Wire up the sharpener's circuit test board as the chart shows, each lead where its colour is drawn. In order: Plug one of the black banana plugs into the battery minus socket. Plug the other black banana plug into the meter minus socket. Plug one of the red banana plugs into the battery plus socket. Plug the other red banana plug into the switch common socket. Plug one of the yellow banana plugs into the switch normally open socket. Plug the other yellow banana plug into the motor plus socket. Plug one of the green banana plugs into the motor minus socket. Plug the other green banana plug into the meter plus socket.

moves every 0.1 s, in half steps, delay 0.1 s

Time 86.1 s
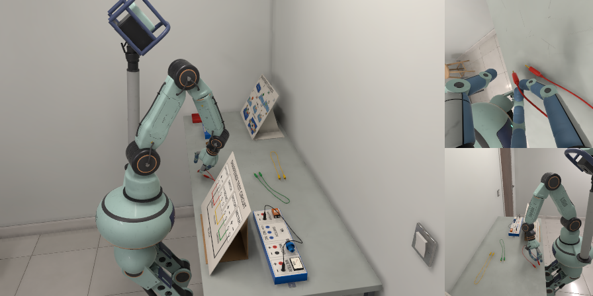C528 R463749667460582541558557441029t500450647i508504647m493504647e458618624

R497498503508500508500
hold
hold
hold
Rt500501500
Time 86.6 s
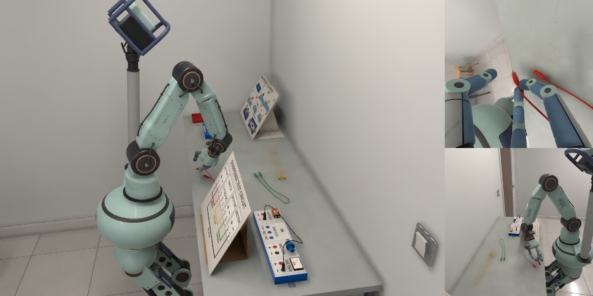C528 R463748668456578545555563444029t500450647i508504647m493504647e460619624

Rt500507500
Rt500503502
Rt500503502
Rt500503502
hold
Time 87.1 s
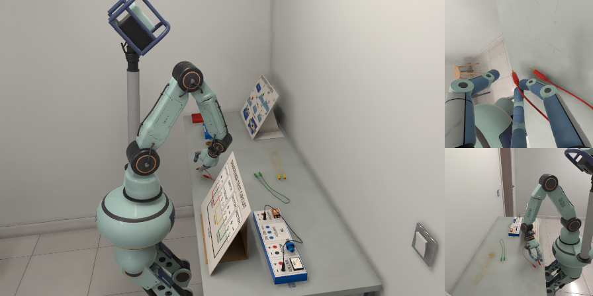C528 R463749668456578545555563444026t500454649i508504647m493504647e460619624

Rt500503501
Rt500503501
Rt500503501
Rt500504501
Rt500505501
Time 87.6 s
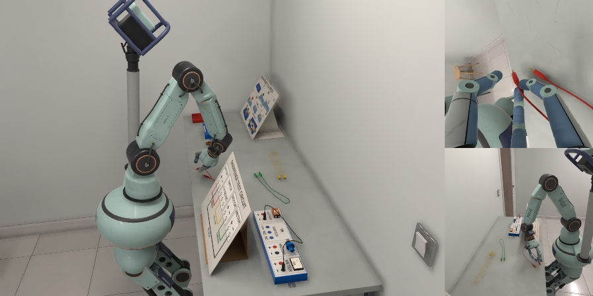C528 R463749668456578545555563444022t500460650i508504647m493504647e460619624

Rt500505501
Rt500506500
Rt500507500
Rt500507499
Rt500507499
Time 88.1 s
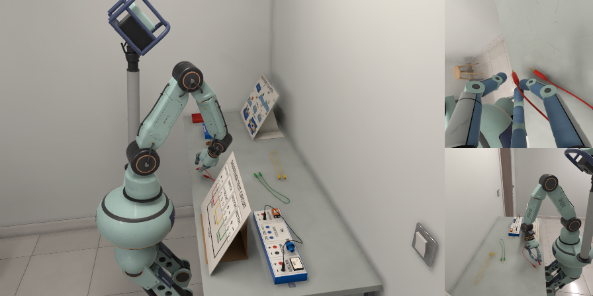C528 R463749668456578545555563444017t500468651i508504647m493504647e460619624

Rt500507499
Rt500506499
Rt500506499
Rt500506499
Rt500506499
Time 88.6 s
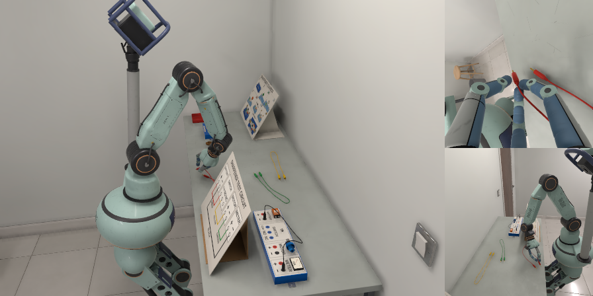C528 R463749668456578545555563444010t500479649i508504647m493504647e460619624

Rt500506499
Rt500506499
Rt500506499
Rt500507498
Rt500507498
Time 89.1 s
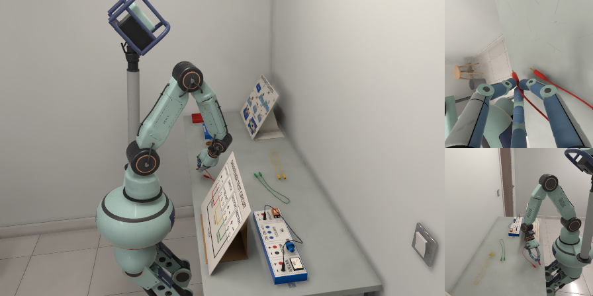C528 R463749668456578545555563444003t500489648i508504647m493504647e460619624

Rt500506498
Rt500508497i499499499
Rt500501500m502498500
Rm501499500
Rt500503498i494496497m505496497
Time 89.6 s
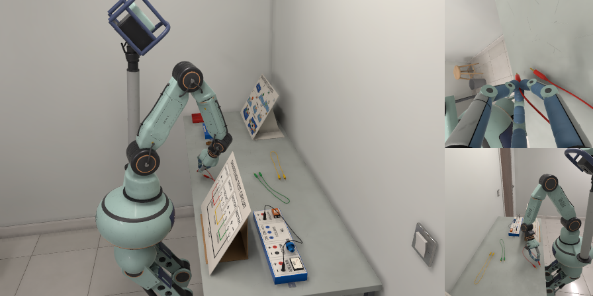C528 R463749668456578545555563444002t500492647i508505647m493505647e460619624

Rt500507496i491495495m508495495
Rt500506497i492495496m507495496
Ri492495496m507495496
hold
Rt500507497
